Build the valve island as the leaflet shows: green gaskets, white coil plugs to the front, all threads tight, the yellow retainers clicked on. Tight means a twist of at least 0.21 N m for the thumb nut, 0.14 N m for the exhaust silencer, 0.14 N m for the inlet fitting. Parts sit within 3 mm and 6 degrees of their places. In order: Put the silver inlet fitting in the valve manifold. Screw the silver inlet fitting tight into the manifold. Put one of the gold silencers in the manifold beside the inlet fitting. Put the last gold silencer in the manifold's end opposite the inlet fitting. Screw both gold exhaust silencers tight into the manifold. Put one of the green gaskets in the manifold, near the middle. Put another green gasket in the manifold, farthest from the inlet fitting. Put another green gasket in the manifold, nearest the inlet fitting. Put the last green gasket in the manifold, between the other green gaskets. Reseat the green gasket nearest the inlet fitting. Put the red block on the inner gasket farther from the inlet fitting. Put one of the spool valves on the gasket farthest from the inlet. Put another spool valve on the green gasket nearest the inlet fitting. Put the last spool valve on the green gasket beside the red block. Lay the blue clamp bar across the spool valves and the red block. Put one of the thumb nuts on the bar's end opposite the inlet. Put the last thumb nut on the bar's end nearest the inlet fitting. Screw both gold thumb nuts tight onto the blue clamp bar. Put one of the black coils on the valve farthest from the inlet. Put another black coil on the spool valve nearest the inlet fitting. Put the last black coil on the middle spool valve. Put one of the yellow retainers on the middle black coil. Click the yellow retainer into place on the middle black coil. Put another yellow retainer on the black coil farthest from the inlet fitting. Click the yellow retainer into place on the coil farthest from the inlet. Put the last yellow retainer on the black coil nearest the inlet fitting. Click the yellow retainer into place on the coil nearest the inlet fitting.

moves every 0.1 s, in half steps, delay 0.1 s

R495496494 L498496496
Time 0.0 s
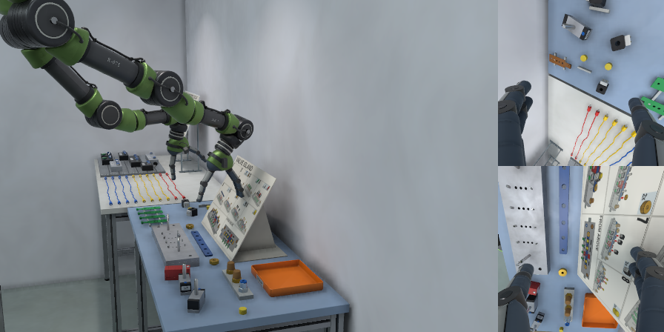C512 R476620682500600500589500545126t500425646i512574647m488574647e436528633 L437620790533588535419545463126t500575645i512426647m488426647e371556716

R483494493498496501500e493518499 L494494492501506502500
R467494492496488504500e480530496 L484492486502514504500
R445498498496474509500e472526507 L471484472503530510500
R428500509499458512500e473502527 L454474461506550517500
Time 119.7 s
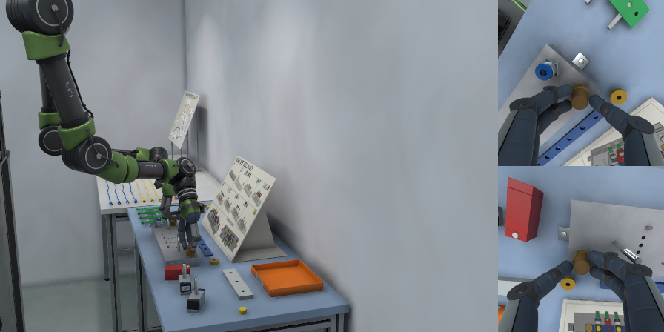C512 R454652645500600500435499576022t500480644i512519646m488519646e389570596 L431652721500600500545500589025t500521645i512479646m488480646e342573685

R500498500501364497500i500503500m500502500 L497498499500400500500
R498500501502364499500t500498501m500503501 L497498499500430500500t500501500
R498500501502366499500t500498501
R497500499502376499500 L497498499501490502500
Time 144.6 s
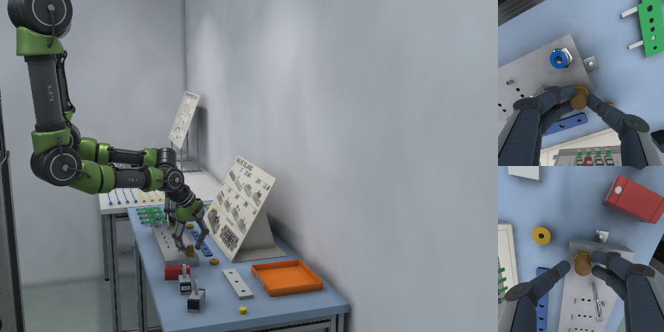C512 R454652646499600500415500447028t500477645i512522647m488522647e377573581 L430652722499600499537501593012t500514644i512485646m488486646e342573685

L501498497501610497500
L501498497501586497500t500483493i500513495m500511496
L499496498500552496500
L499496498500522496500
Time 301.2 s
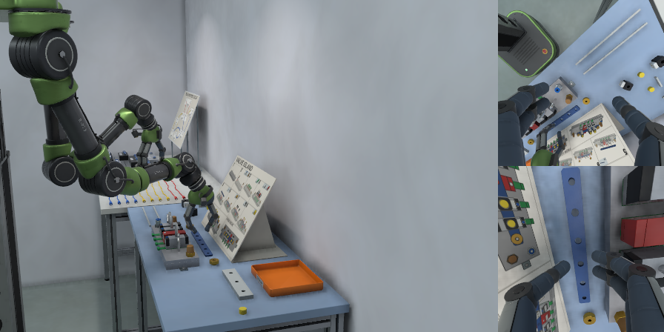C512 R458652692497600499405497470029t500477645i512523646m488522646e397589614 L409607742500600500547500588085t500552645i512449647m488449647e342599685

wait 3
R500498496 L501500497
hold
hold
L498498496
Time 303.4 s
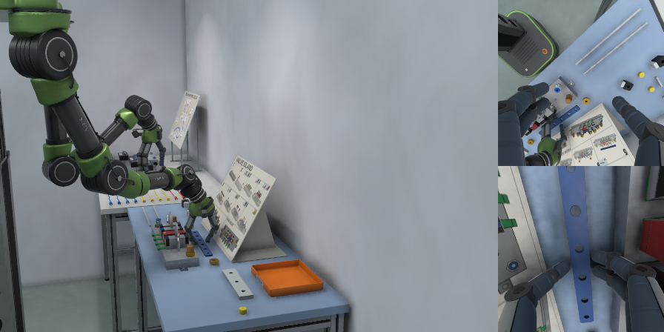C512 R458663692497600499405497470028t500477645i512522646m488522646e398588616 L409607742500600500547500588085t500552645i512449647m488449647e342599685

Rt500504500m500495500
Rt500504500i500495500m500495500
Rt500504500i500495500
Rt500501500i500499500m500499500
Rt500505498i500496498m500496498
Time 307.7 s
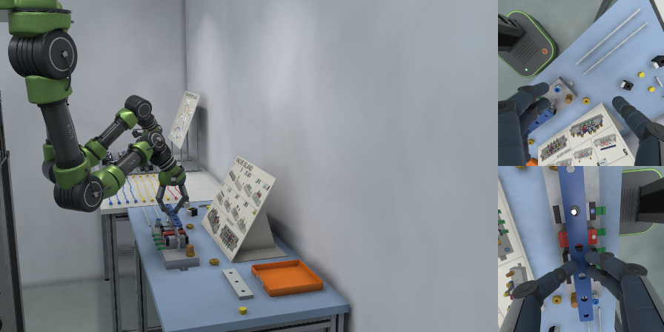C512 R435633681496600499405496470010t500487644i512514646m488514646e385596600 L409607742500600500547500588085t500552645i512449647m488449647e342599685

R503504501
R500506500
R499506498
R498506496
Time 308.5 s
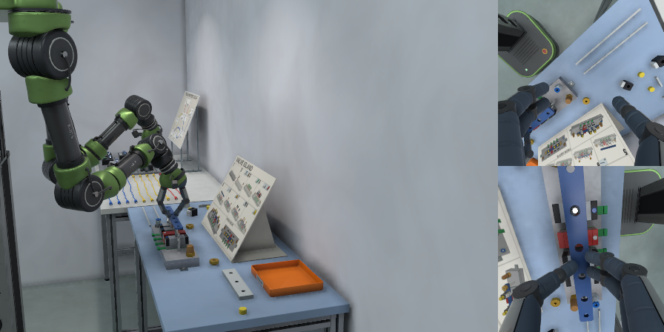C512 R435635681495600499405495470010t500487644i512514646m488514646e385596600 L409607742500600500547500588085t500552645i512449647m488449647e342599685

R499508498
R499510498
R499510498
R499512498
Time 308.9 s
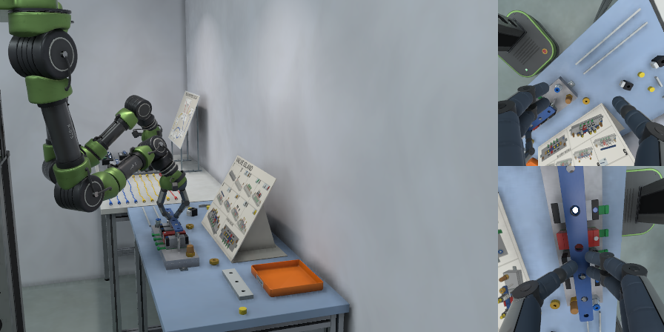C512 R435637681496600499405495470010t500487644i512514646m488514646e385596600 L409607742500600500547500588085t500552645i512449647m488449647e342599685

R498512496
R498514496
R499512498
R499512498
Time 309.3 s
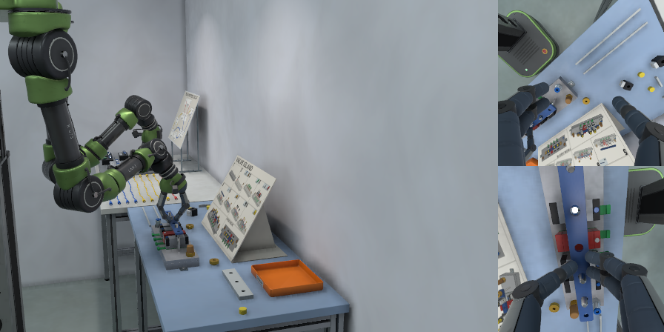C512 R435640681495600499405495470010t500487644i512514646m488514646e385596599 L409607742500600500547500588085t500552645i512449647m488449647e342599685

R497512499
R497512499
R499512498
R499512498
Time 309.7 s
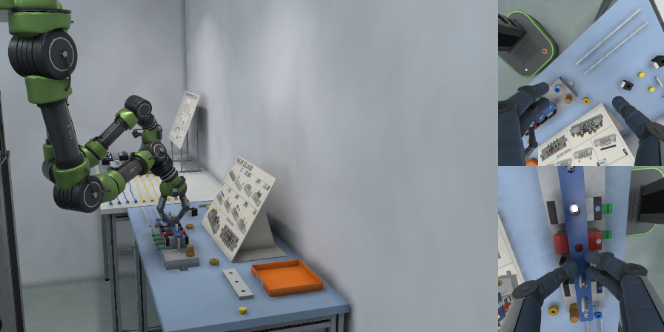C512 R435642681495600499405495470010t500487644i512514646m488514646e384596599 L409607742500600500547500588085t500552645i512449647m488449647e342599685

R498512496
R498512496
R498512496
R499510498
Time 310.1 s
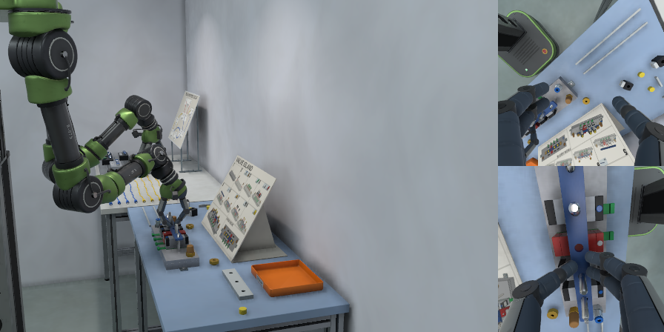C512 R435645681496600499405495470010t500487644i512514646m488514646e384596599 L409607742500600500547500588085t500552645i512449647m488449647e342599685

R499508498
R499506498
hold
hold
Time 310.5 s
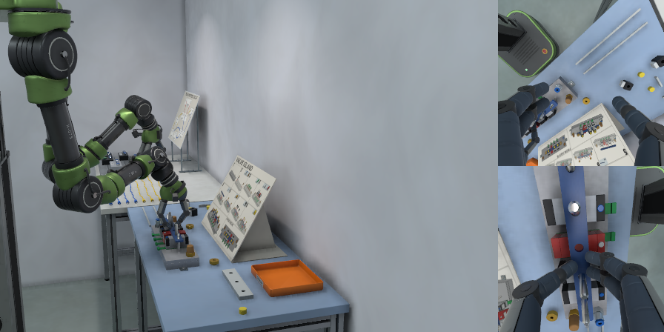C512 R435646681496600499405495470010t500487644i512514646m488514646e384596599 L409607742500600500547500588085t500552645i512449647m488449647e342599685

R499498498
hold
hold
hold
hold
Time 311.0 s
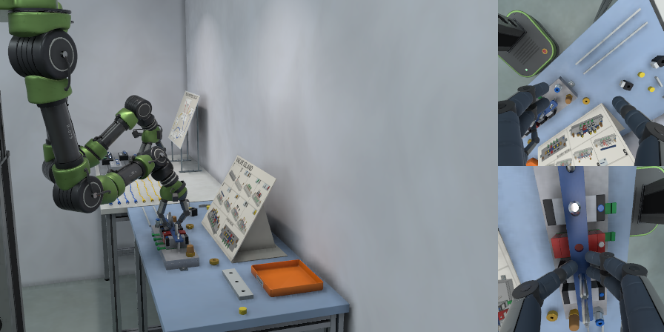C512 R435646681496600499405495470010t500487644i512514646m488514646e384596599 L409607742500600500547500588085t500552645i512449647m488449647e342599685

hold
Rt500510496i500491496m500491496 Lt500493500i500506500m500506500
Rt500502498i500497498m500498498 Lt500488500i500511500m500511500
Rt500492501i500507500m500507500 Lt500488500i500511500m500511500
Rt500487502i500511501m500511501 Lt500488500i500512500m500512500
Rt500487503i500512502m500511502 Lt500488500i500512500m500512500
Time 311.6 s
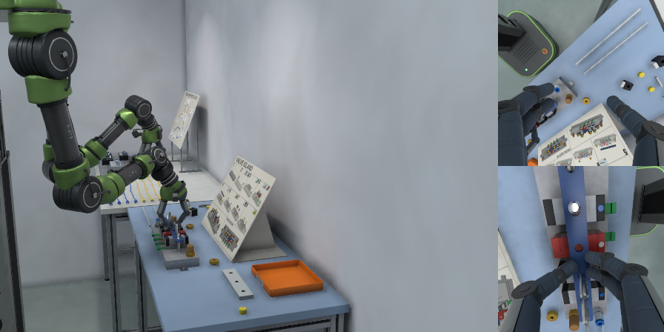C512 R435646681496600499405495470015t500484643i512516645m488516645e384596599 L409607742500600500547500588065t500541645i512459647m488459647e342599685

Rt500492501i500507501m500507501 Lt500497500i500503500m500503500
Rt500497500 Lt500494499i500505499m500505499
Lt500496500i500505500m500505500
Lt500494499i500505499m500505499
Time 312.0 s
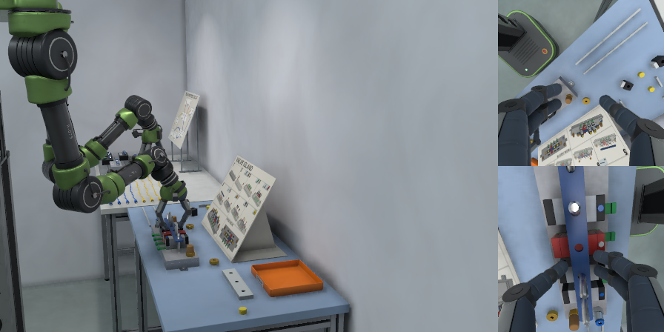C512 R435646681496600499405495470034t500474645i512525647m488525647e384596599 L409607742500600500547500588049t500533645i512467646m488467647e342599685

Lt500499500i500501500m500501500
Lt500497500i500503500m500503500
Lt500492498i500506499m500507499
R499496498 Lt500499500i500501500m500501500
R499486498 Lt500503500
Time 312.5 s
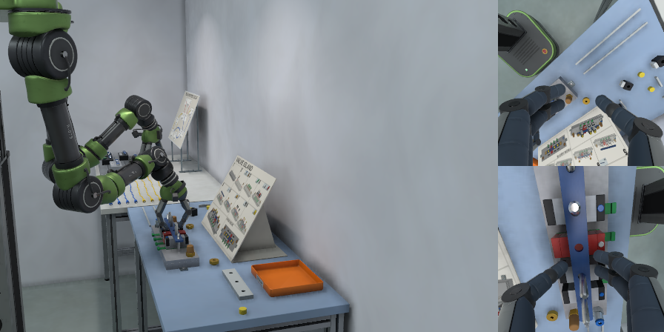C512 R435646681496600499405495470035t500473645i512525647m488525647e384596599 L409607742500600500547500588034t500525644i512473646m488474646e342599685

R499470498
R498446496 Lt500503501
R499424489500502500500
R505404473500504500500
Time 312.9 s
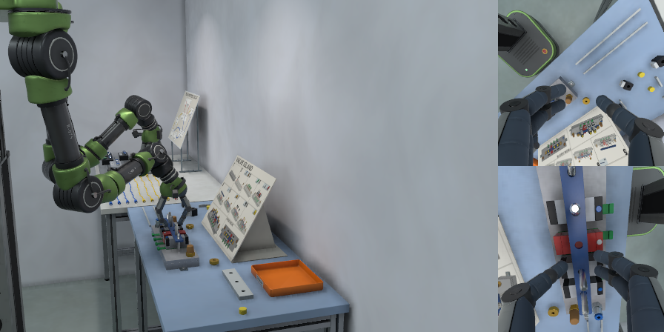C512 R435640681496600499405496470035t500473645i512525647m488525647e384596599 L409607742500600500547500588041t500530645i512472646m488472646e342599685

R513392449500510500500 L502498495
R520388419499516498500 L506498486
R526392391499522498500 L518498469
R533404365497526499500 L531498446500498500500
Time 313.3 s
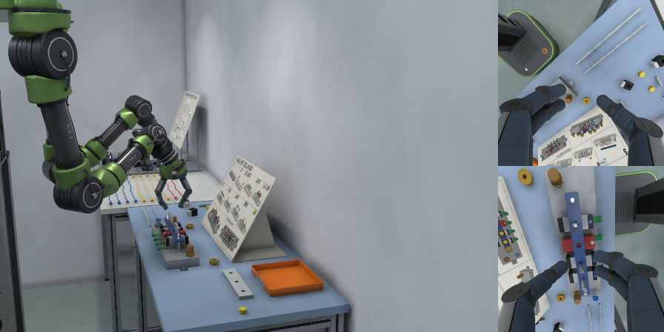C512 R438621672496600500403496476035t500473645i512525647m488525647e384597596 L410607741500600500547500588041t500530645i512472646m488472646e342599685

R537420350497530499500 L549498424
R540442342497532499500 L566498400500496500500
R540464339497534499500 L578498383
R541482336497534499500 L584498373500496500500
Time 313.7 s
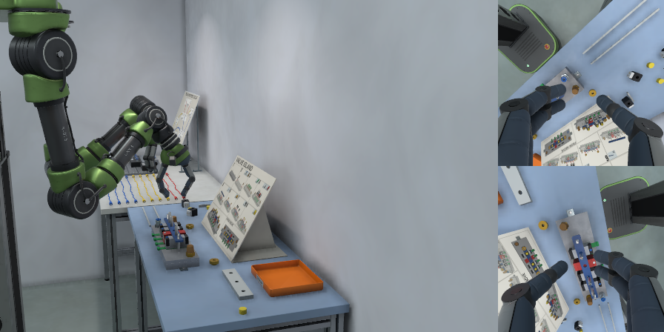C512 R444608647497600500400497493035t500473645i512525647m488525647e382598587 L419607727500600500545500589041t500530645i512472646m488472646e345599686

R541494336496534497500 L587502370
R541500336496534497500 L589510369499496498500
R540500337498534496500 L589522369
R540500337498534496500 L587538370497496499500
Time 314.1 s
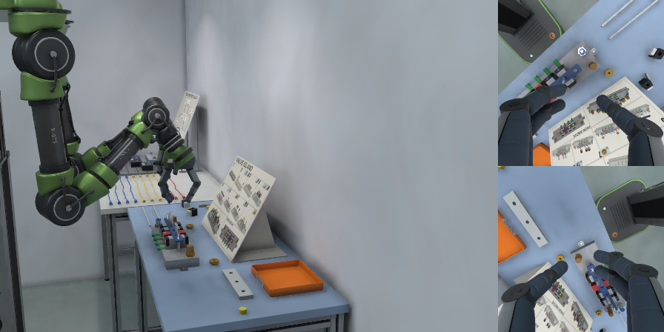C512 R451607618497600500401497514035t500473645i512525647m488525647e375599579 L434608705500600501544499590041t500530645i512472646m488472646e355598685

R540500337498534496500 L586552372497496499500
R540500337496534497500 L583568376
R539502344496532497500 L581580379499496498500
R534502362497528499500 L579588385
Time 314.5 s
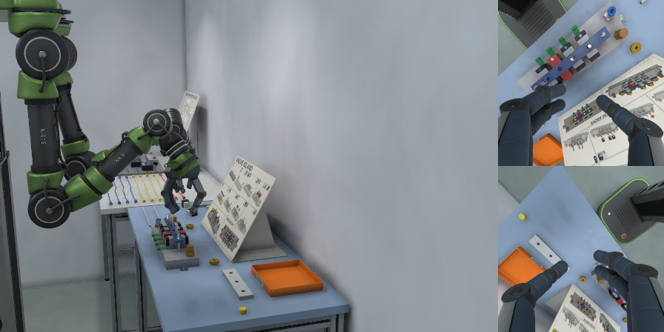C512 R457606590499600501406498533035t500473645i512525647m488525647e372599579 L449618682500600501542500591041t500530645i512472646m488472646e365596680

R527500388499522498500 L577592386499496498500
R519500421499516498500 L576594388
R511500450496510497500 L574596392497496499500
L567594402
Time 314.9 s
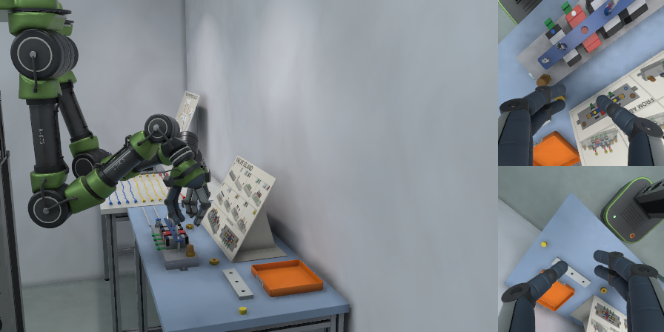C512 R462607572499600501411499545035t500473645i512525647m488525647e375599579 L462634662500600501540499592041t500530645i512472646m488472646e377591672

R500500491497502499500 L556586419
L540574442
L524558463
L512540483
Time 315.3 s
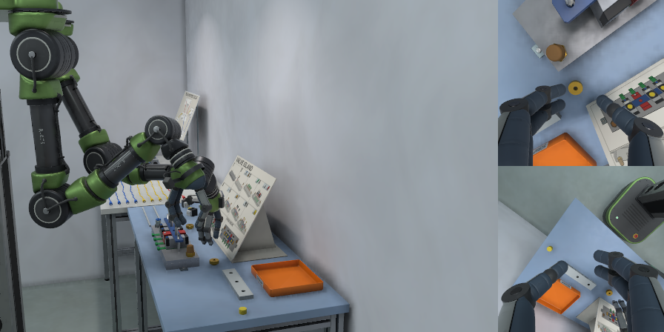C512 R463607570500600500411500546035t500473645i512525647m488525647e375599579 L472648647500600501539499592041t500530645i512472646m488472646e387585665

L504522494
L499510503
hold
hold
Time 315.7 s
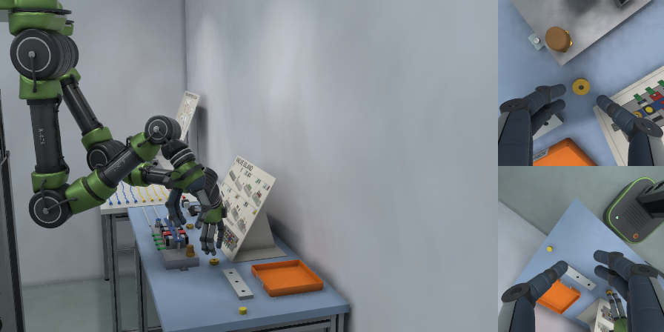C512 R462607570500600500411500546035t500473645i512525647m488525647e375599579 L473653646500600500539500592041t500530645i512472646m488472646e388585665

hold
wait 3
R496496504 L496500504
hold
R496498504
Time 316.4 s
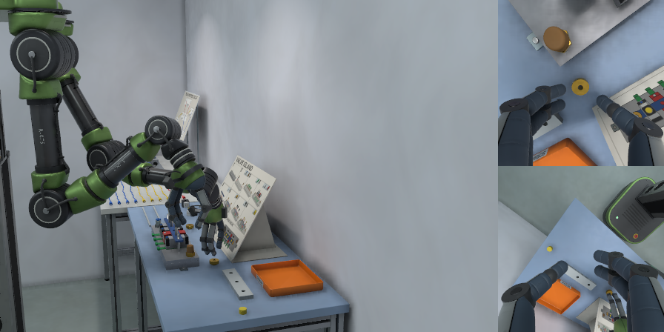C512 R462607570500600500411500546035t500473645i512525647m488525647e375599579 L473653646500600500539500592041t500530645i512472646m488472646e387585665

hold
hold
hold
L496508502500498500500
L496518502
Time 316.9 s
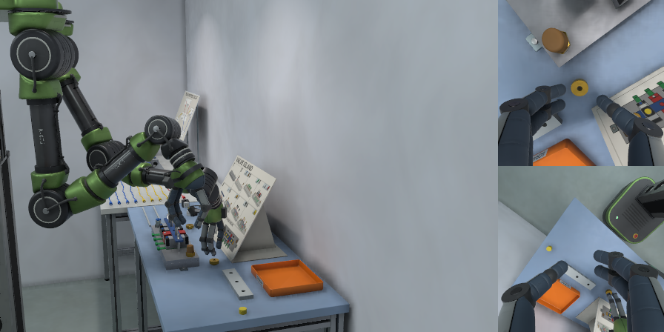C512 R462607570500600500411500546035t500473645i512525647m488525647e375599579 L473653647500600500539500592041t500530645i512472646m488472646e387585665

L496534502
L497542504
L497542504
L498534501
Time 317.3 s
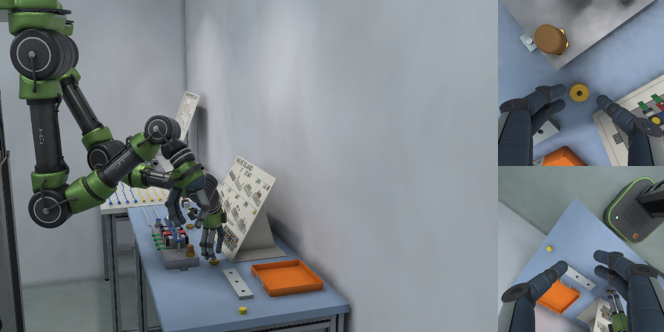C512 R462607570500600500411500546035t500473645i512525647m488525647e375599579 L472659647500600500538500593041t500530645i512472646m488472646e389584664

L498520501
hold
hold
hold
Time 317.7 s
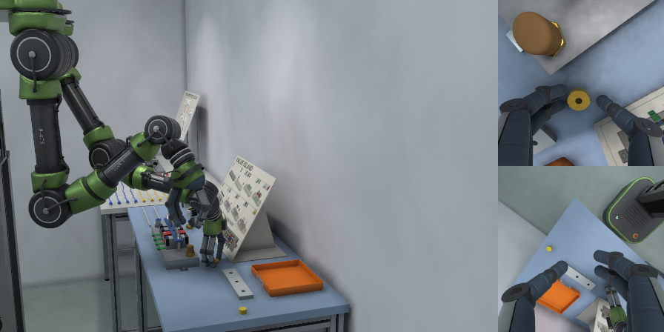C512 R462607570500600500411500546035t500473645i512525647m488525647e375599579 L473663647500600500538500592041t500530645i512472646m488472646e389584664

Lt500496500i500503500m500504500
Lt500495500i500504500
Lt500495500i500504500m500504500
Lt500495500i500504500m500504500
Lt500495500i500504500m500504500
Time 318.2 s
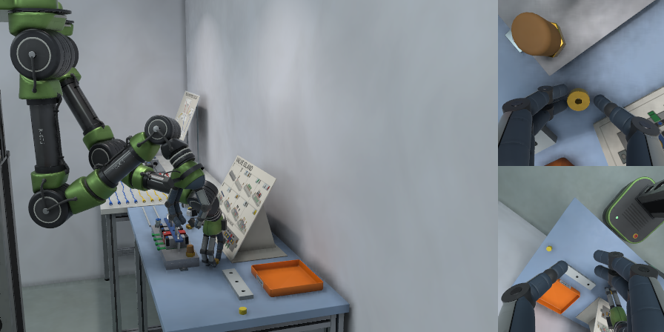C512 R462607570500600500411500546035t500473645i512525647m488525647e375599579 L473663647500600500538500593033t500525645i512475646m488475646e389584664

Lt500495500i500504500m500504500
Lt500495500i500504500m500504500
Lt500495500i500504500m500504500
Lt500499500i500504500m500499500
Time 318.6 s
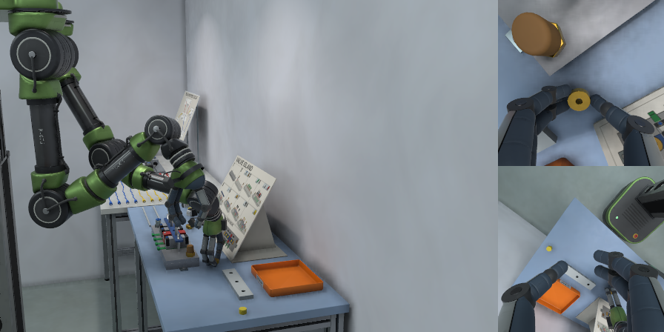C512 R462607570500600500411500546035t500473645i512525647m488525647e375599579 L472663647500600500538500593023t500520646i512480646m488479647e389584664

Lt500499500i500499500m500501500
Lt500494498i500503499m500504499
Lt500489496i500506498m500509498
L498498501t500488495i500508497m500510497
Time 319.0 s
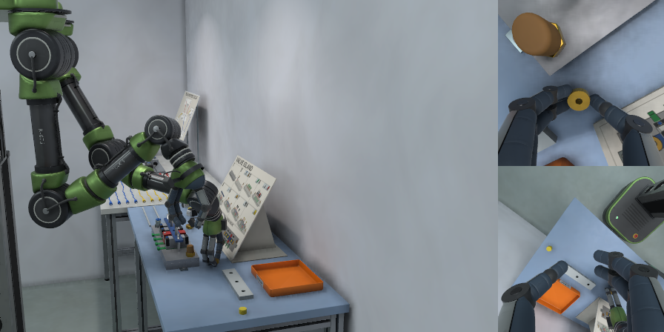C512 R462607570500600500411500546035t500473645i512525647m488525647e375599579 L472663647500600500538500593021t500518645i512480646m488479647e389584664

L498488501i500509498m500510497
L496474502
L494450501499498498500m500511497
L486428503i500509497
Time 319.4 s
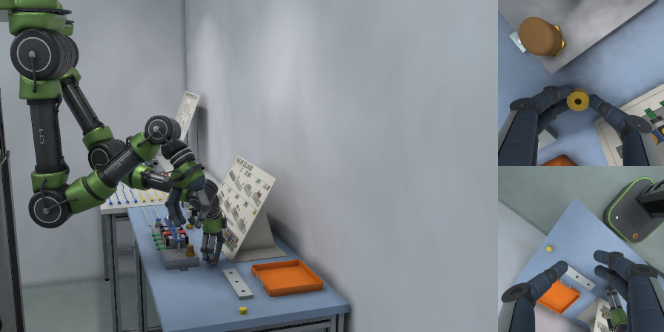C512 R462607570500600500411500546035t500473645i512525647m488525647e375599579 L472659647500600500538500593020t500517645i512481647m488479647e388585665

L464408509498492496500t500489496
L437400518498488496500m500512496
L404408528498480496500i500509497
L383426534498476496500
